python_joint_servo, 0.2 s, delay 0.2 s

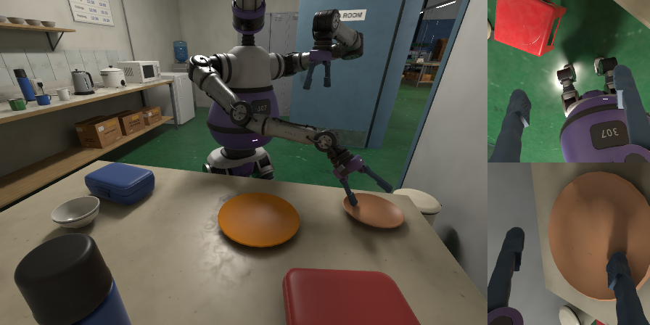R joints 60 -7 -36 31 19 -40 102, 783 -39 61, 71 22 -67, -64 -19 -74, 100. L joints 106 21 -82 95 -73 102 -103, 441 60 337, 0 0 -100, 0 -100 0, 100. Torso joints 185. Camera 1061 -664 454, -76 47 -44, 53 85 0
right.servo_j([1.046, -0.125, -0.637, 0.548, 0.331, -0.698, 1.781])
right.gripper.move(0.100)
left.servo_j([1.853, 0.364, -1.427, 1.657, -1.281, 1.785, -1.797])
left.gripper.move(0.100)
torso.move(0.185)

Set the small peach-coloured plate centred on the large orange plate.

right.servo_j([1.101, -0.145, -0.616, 0.504, 0.397, -0.951, 1.724])
